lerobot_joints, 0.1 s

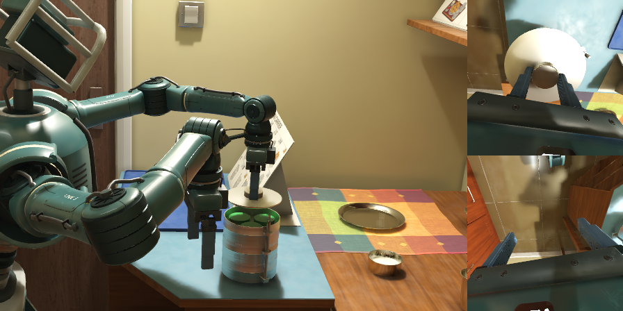R joints 121 68 -101 128 -70 97 -120, 332 -259 275, 1 1 -100, 0 100 1, 110. L joints 99 24 -93 72 97 -93 29, 554 131 221, -1 1 -100, 32 95 1, 45. Torso joints 375. Base. Camera 91 -1306 797, 26 92 -31, 97 -26 5
{"right_j1.pos": 121.5, "right_j2.pos": 67.8, "right_j3.pos": -100.8, "right_j4.pos": 127.8, "right_j5.pos": -69.5, "right_j6.pos": 96.8, "right_j7.pos": -119.9, "right_grip.pos": 100, "left_j1.pos": 98.6, "left_j2.pos": 24.0, "left_j3.pos": -93.4, "left_j4.pos": 71.5, "left_j5.pos": 97.4, "left_j6.pos": -93.3, "left_j7.pos": 28.9, "left_grip.pos": 41, "t1.pos": 374.9, "forward.pos": 0.0, "left.pos": 0.0, "turn_left.pos": 0.0}

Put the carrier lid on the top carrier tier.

{"right_j1.pos": 121.5, "right_j2.pos": 67.7, "right_j3.pos": -100.9, "right_j4.pos": 127.7, "right_j5.pos": -69.5, "right_j6.pos": 96.8, "right_j7.pos": -119.9, "right_grip.pos": 100, "left_j1.pos": 97.4, "left_j2.pos": 24.2, "left_j3.pos": -93.7, "left_j4.pos": 71.9, "left_j5.pos": 96.6, "left_j6.pos": -92.2, "left_j7.pos": 29.1, "left_grip.pos": 32, "t1.pos": 374.8, "forward.pos": -0.1, "left.pos": 0.2, "turn_left.pos": 0.0}
